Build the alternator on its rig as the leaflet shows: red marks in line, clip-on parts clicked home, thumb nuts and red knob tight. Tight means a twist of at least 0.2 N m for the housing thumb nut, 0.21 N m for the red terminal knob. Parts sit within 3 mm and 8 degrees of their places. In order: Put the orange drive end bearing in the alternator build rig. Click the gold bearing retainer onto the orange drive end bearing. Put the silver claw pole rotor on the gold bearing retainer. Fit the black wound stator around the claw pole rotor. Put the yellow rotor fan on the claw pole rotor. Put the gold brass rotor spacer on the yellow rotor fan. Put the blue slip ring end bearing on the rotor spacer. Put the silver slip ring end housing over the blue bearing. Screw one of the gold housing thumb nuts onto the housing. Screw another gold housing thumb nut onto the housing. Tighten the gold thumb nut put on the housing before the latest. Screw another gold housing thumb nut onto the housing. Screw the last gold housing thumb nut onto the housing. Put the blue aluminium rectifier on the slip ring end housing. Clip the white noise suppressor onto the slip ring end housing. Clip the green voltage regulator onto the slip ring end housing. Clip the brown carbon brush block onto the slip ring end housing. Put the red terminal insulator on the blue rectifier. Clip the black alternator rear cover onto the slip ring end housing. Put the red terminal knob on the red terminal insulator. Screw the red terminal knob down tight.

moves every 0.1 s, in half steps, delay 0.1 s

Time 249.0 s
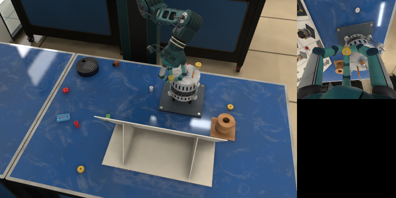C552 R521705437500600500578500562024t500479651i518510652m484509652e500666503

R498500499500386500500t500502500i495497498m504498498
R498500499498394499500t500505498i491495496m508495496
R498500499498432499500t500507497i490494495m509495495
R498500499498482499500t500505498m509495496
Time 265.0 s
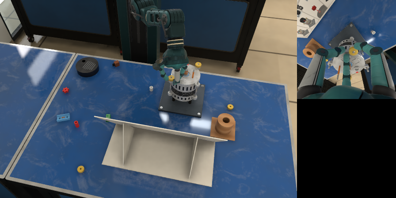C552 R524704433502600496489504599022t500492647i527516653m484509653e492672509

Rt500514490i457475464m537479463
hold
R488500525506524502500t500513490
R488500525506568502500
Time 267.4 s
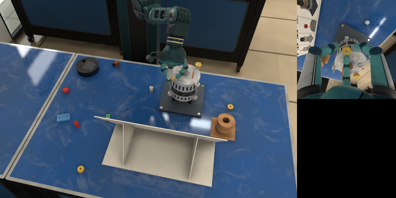C552 R521704437500600499528500596040t500468653i525514652m479512652e495670508

Rt500504499
R498504499502476501500
R498504499502432501500
R500504500500424500500m498501502
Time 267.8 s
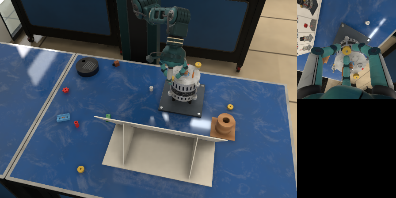C552 R521704437500600500526500597034t500474653i522513653m479512652e495670508

R500502500498458499500
R500500500500488500500
hold
hold
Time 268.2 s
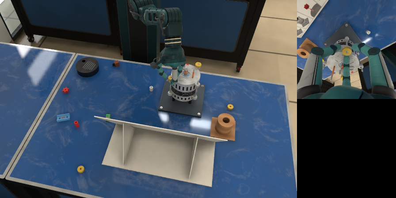C552 R521705437500600500487500599034t500474652i522513653m478513653e492672509

Rt500505500i495497500m505497500
Rt500510500i491495500
Rt500505500i495497500m506497499
Rt500505500m506497499
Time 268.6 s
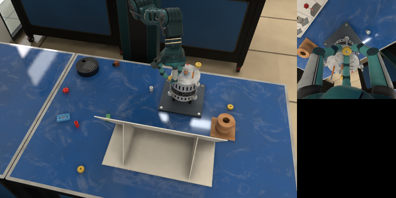C552 R521705437500600500487500599029t500477652i520512653m480512653e492672509

Rt500507496i489494494m510494495
Rt500520489i473484482m525485483
Rt500526484i466480474m532482475
Rt500524486i468482477m530483478
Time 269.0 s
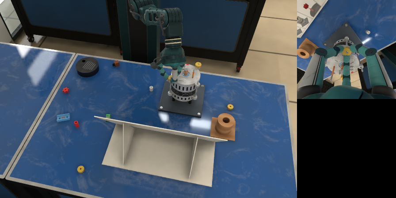C552 R521705437500600500487500599020t500483652i516509652m484509652e492672509

R500498500500524500500t500526483i466480472m533481474
R502500501500568500500t500530480i462478467m537479469
R502498501500578500500t500529481i463478468m536479469
R502498501498546499500t500530481m537479469
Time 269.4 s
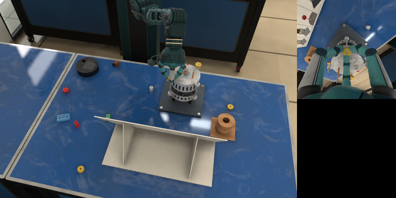C552 R521705437500600500516500599018t500484651i516509652m485509652e493671509

Rt500530479i458475461m540477463
Rt500531478i457475458m542476460
Rm543476459
Rt500517491i474485484m526486484
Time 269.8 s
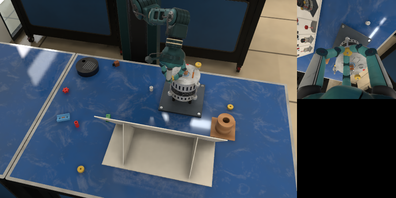C552 R521705436501600499528500596018t500486650i516509652m484509652e495670508

Rt500499500i500500501m501500500
Ri501500500m499500500
Rt500499500i501500500
Rt500500499i500500499m499501500
R501500503502500501500t500499499i501500499m498501500
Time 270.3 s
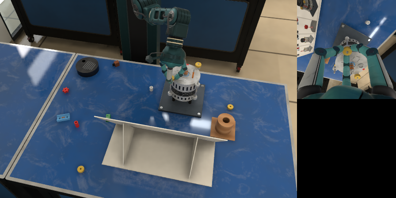C552 R521705437500600499528500596024t500482651i519511653m483510652e495670508

Rt500496500i503502499m495503500
Rt500494500m494503500
Rt500494501m494503501
Rt500497501m494503501
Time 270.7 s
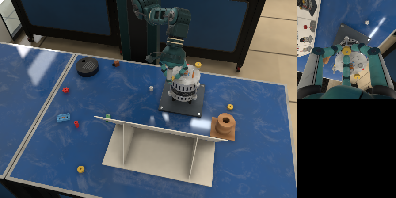C552 R521705437500600500528500596030t500478651i521512652m481511651e495670508

R500502500m495503502
Rm495503502
Rm495503502
hold
Rm495503502
R502502501500474500500
R502504501500430500500m494503503
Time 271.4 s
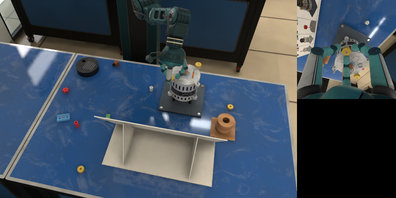C552 R521705437500600500528500596034t500475652i522513652m479512651e495670508

R500502500500424500500
R500502500500456500500
hold
Rm498501501
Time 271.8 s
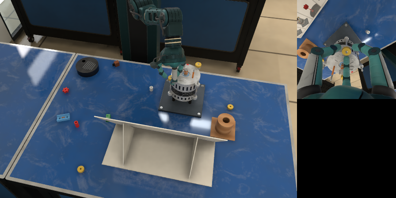C552 R521705437500600500488500599036t500475652i522513652m476514653e492672509

hold
Rt500505500i496497500m506497499
Rt500510500i491495500m510494499
Rt500508497i489494495m514492494
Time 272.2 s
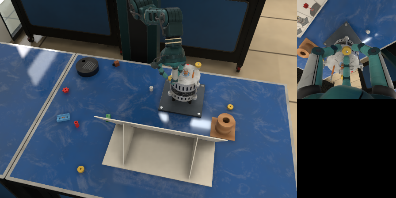C552 R521705437500600500487500599031t500478652i520512652m478513653e492672509

Rt500520489i474485483m528484482
Rt500531478i462478466m537478467
Rt500527483i467481473m532481474
R500498500500524500500i467481473
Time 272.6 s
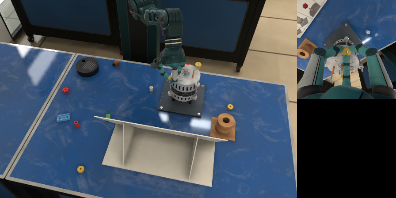C552 R521705437500600500487500599018t500483650i516509651m485508650e492672509

R500498500500568500500t500529481i464479469m536479469
R500496500498576499500m535480470
R500496500497544501500i464479469m536479469
Rt500532478i460477463m539478464
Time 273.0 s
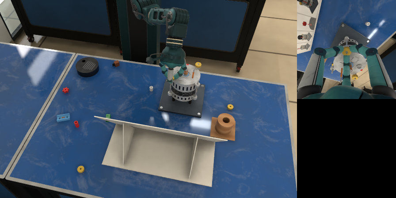C552 R521705437501600500522500598019t500483650i516509651m485509650e494671508

Ri459476462m537479466
hold
R496498499500514500500
R496498499502538501500
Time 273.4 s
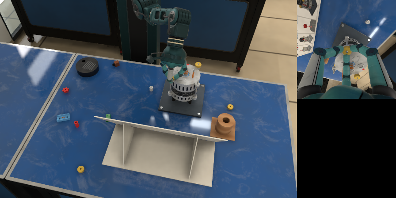C552 R522705437500600500528500596018t500483650i517510651m487507650e495670508

R496498499500544500500
R494498501500526500500i459475462m535480467
Ri459475461
Ri460475462
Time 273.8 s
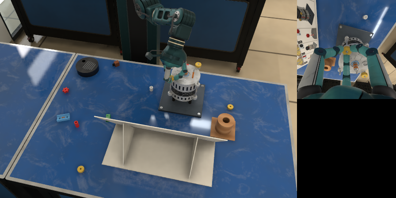C552 R522705437500600500548500588018t500483650i517510651m487508650e497669506

Ri460475461m537479466
R497498501500516500500i460475461m537479466
R497498501500540500500i460475461
R497498501500544500500i460475462m537479466
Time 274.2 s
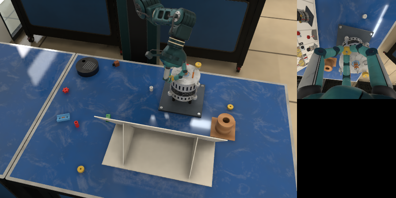C552 R521705437500600500555500584018t500483650i516509651m486508650e498668506

Ri461475462m537479466
Ri460475462
R496498499502504501500i461475462m535480468
Rt501534477i461475462
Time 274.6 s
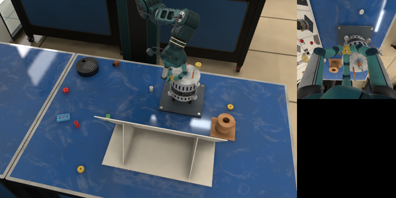C552 R522705437500600500566500575018t500481651i516509651m488507650e499667504

Rt501534477i461474462
Rt500519491i477485485m520489487
Rt500499500i499500500m501500500
Ri501500500m499500500
Rt500499500i501501500m499500500
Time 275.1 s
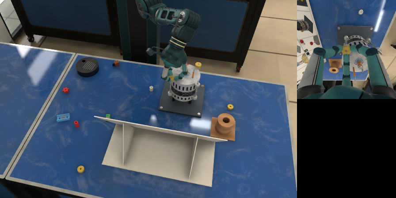C552 R522705437500600500567500574019t500480651i516510651m488507650e500666504

Rt500499499i501501499m500500499
Rm500500499
hold
Rt500501500m502499498
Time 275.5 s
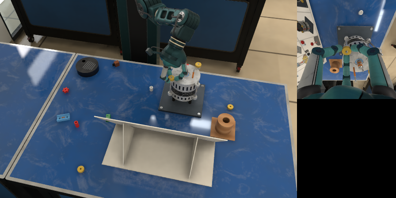C552 R521705437500600500568500574025t500478651i519511651m484509651e500666503

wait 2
R499476502
R499452502500498500500m503498499
R507438504500492500500m502499499
R515442510500484500500t500498501i502501501m495503502
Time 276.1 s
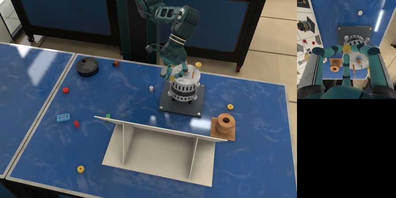C552 R521702437500600500567500574024t500479651i519511651m485509650e500666503

R528458519500468500500t500497501m493504502
R540474527500452500500t500497501i502501501m494504502
R548484532500442500500t500498501i502501501
R551486535500436500500m498501501
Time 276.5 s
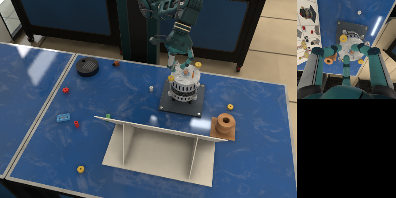C552 R527691440500600500549500587030t500476652i521512652m480511651e503665504

R553488536500434500500
R556494535500434500500t500499500
R554512534501436498500
R551530535501438498500
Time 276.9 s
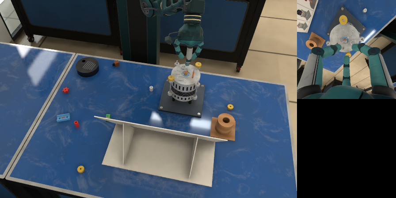C552 R537688447500600500510501600033t500475652i522513652m479512652e504667508

R545542530501446498500
R538544526500454500500
R528538519501466498500
R518526512501478498500
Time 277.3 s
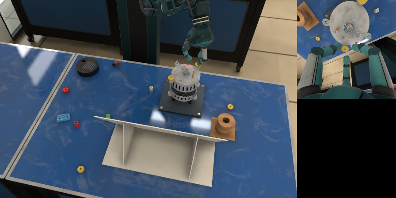C552 R548696454499600500464500593034t500474652i522513652m478512652e503670513

R507512504
hold
hold
R500500500
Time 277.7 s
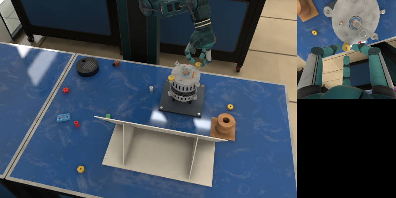C552 R550700456500600500455500589034t500474652i522513652m478512652e502671515

hold
R500504500
R501508498
R500518500
R500526500
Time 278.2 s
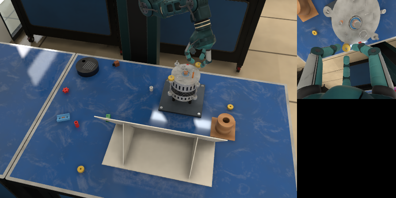C552 R550700456500600500455500589034t500474652i522513652m478512652e502671515

R500524500
R500512500
R500506500
hold
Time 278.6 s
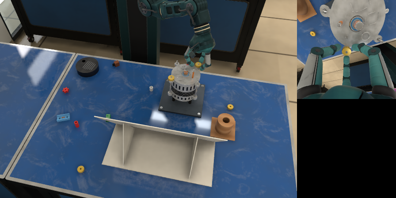C552 R551705456500600500455500589034t500474652i522513652m478512652e501672516

hold
Rt500505500i496498500m504498500
R500500500500508500500
R500502500500546500500t500505500m504498500
R500502500500588500500t500505500i496498500m504498500
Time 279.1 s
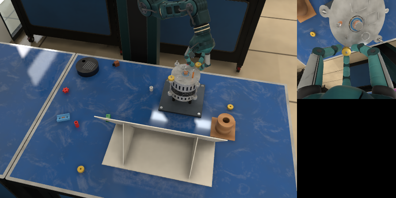C552 R550705456500600500457500590028t500478652i519511652m481511652e501672516

R502500501500608500500t500502500i499499500m501500500
R497502501499614502500t500503498i496498498m503498498
R497502501500614500500t500505497i491495495m507496496
R497502501502608501500i492496496
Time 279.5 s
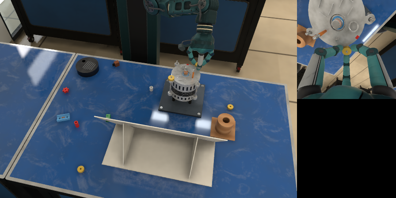C552 R551705456501600500526500597023t500480652i518510652m483510652e508668514

R500498500501568503500t500501500i499499500m502499500
R500498500501518503500t500499501i502501501m499501500
R500498500500458500500t500498501i503502501m498501501
R499498502501412498500t500497500i503502500m498501500
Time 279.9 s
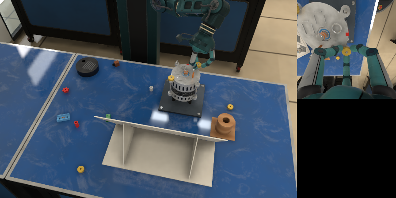C552 R551705456500600500569500573023t500480652i518510652m483510652e514663510

R499500502500390500500i502501500
R498500499500384500500t500501500i497498500m502499500
R499500497498386499500t500500501m504498500
R501500498499394497500t500499500i496498500
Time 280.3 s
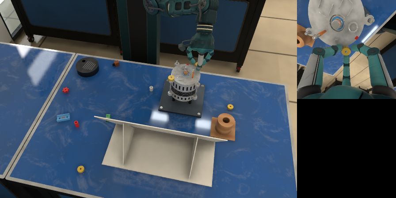C552 R551705456499600501514500599028t500478652i520512652m482511652e506670515

R500500500499432497500t500502499i498499499m502499499
R498498499498482499500t500506498i494497497m505497497
R498500499500544500500t500509497i490494495m509495495
R500500500500590500500t500508497m510494495
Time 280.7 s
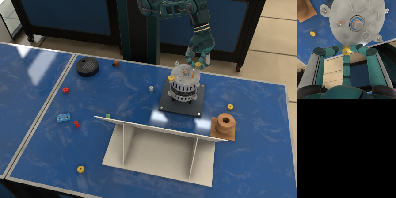C552 R550705456500600500456500590023t500480652i517510652m483510652e501672516

R500500500500610500500t500506498i493496497m508495496
R500500500500614500500t500504498i495497498m507496497
R500498500500614500500
R501498498500606500500t500503499i496498498m505497498
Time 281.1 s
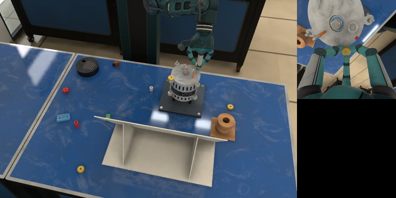C552 R550705456500600500516500599021t500481652i516509652m484509652e508668514

R501498498499568502500t500501499i499499499m502499499
R500500500499518502500t500501500i500500499m500500499
R500500500500458500500t500499500i501500500m499501500
R500500500503412499500t500498500m498501500
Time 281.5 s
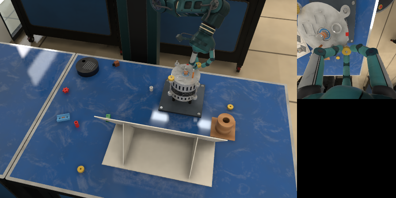C552 R551705456500600499569501573023t500480652i517510652m483510652e514663511

R497500501500390500500
R497500501498386499500i501500500m502499500
R500500500498386499500t500501500i498499500
R501500498500394500500t500505499i494497498m506497498
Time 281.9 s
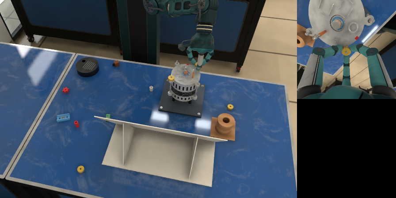C552 R550705456500600500514500599026t500478652i518510652m482511652e506670515

R499500497500432500500t500508497i490494495m509495495
R498500499499482497500t500507497i490494495m509495495
R500500500499542497500m509495495
R500500500500588500500
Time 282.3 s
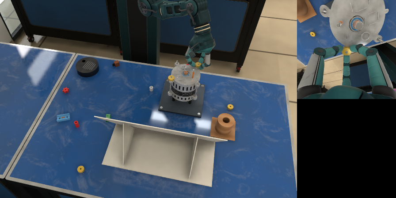C552 R551705456500600500456500590022t500481651i517510652m484509652e501672516

R500498500502612501500
R500498500500616500500m509495496
R501498498499616502500i492496496
R501498498499606502500
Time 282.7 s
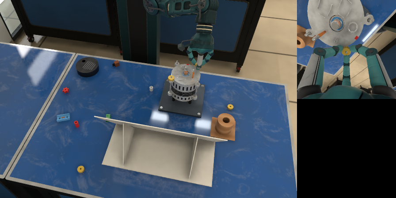C552 R550705456500600501527499596021t500481651i516509651m484509651e508668514

R500498500499568502500
R500498500500526500500
hold
hold
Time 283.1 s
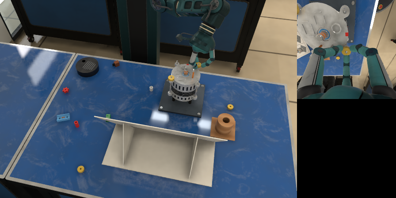C552 R551705456500600499570501571021t500481651i516509651m484509651e514663510

R498500499t500503499i495498498m504497498
R498502499500492500500t500501500i499500500m501500500
R500502500500454500500t500499500i501500500m499500500
R500502500500412500500t500498500i501501500m499501500
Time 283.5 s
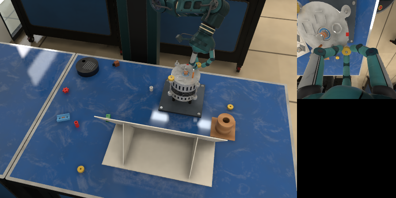C552 R551705456500600500566500576023t500480652i517510652m483510652e514663510

R499502502500390500500t500497500i502501500m498501500
R497502501500388500500m498501500
R498502499500386500500
R500500500500394500500i501501500m498501500
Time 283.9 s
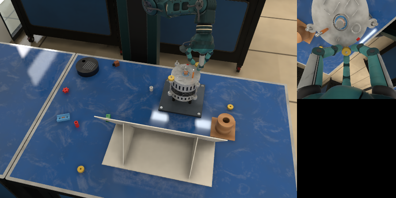C552 R551705456500600500493499600027t500477652i519511652m482511652e506670515

R499500497498432499500t500499500
R499500497499474497500i501501500m498501500
Rt500499500
Ri501501500
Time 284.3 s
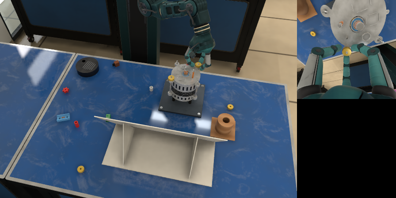C552 R551705455500600500454500589030t500476652i520512652m480512652e501672516

hold
hold
Rt500504501i497498501m504498501
Rt500509501i496497501m508496501
Rt500504500i496498500m504498500
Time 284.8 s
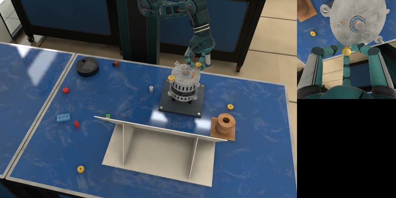C552 R551705456500600500454500589030t500477652i520512652m480512652e501672516

Rt500502500i495497500m502499500
Rt500508497i492495496m510494495
R500502500t500522488i475486484m527484482
Rt500533479i464479469m538478467
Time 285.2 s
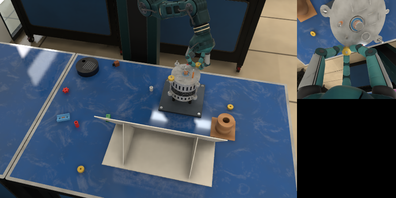C552 R551705456500600500454500589020t500482653i516509652m484509653e501672516

Rt500526485i470483478m532481476
R500500500500526500500t500524486i472484480m530482478
R499500502500570500500t500525486m531482478
R500500500500576500500t500527484i469482477m533481475
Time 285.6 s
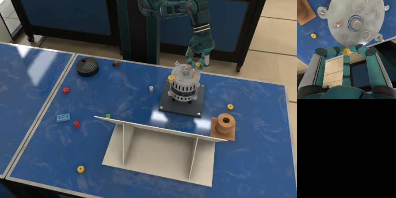C552 R551705456500600500467500594019t500483652i515509651m485509652e501672516

R500500500500544500500t500530481i466480473m536479471
Rt500533478i462478467m538478466
Rt500534477i461477465m539477464
Rt500533477i462478466m539477465
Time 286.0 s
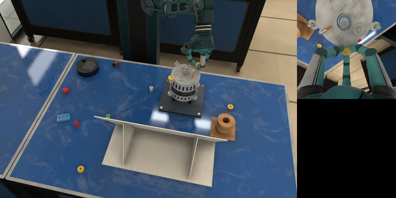C552 R551705456501600500494500600018t500483652i516509652m485509652e504671516

R499500502502526501500t500533478i463478467m538477466
R499500502502570501500
R499500502500578500500i462478466m539477465
R499500502499546502500
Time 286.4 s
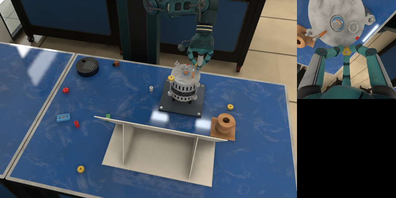C552 R551705455500600500524500597018t500483652i516509652m485509652e507669515

hold
hold
R499500502501548498500
R499500502501586498500
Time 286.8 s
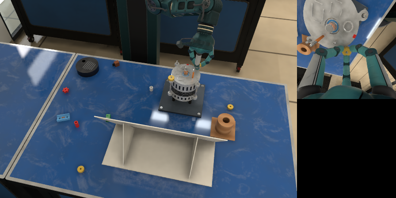C552 R551705456500600500535500594018t500483652i516509652m485509652e509667514

R500500500502568501500
R500500500501528503500
hold
hold
